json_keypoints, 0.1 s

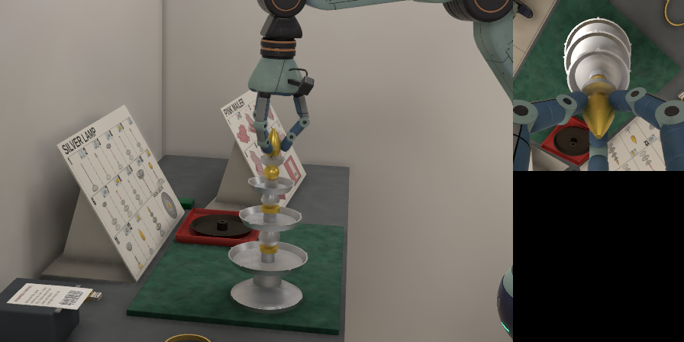R 522 161 303, 1 0 -100, 99 14 1, 23, tips 0 -19 146, 17 9 146, -16 10 146. Base. Camera 406 1402 601, 11 -96 -27, -99 -12 4
{"arm": {"points": [521.0, 160.6, 422.8, 501.2, 157.6, 302.6, 543.4, 163.4, 303.0], "thumb": [0.0, -19.4, 145.7], "index": [17.2, 9.1, 146.0], "middle": [-16.3, 9.6, 146.0]}, "base": [0.0, 0.0, 0.000]}

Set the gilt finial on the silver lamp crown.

{"arm": {"points": [520.9, 159.9, 421.8, 509.5, 165.8, 301.7, 535.1, 155.4, 301.9], "thumb": [0.0, -10.7, 141.9], "index": [4.1, 3.2, 139.9], "middle": [-4.8, 1.0, 140.0]}, "base": [0.0, -0.1, 0.000]}
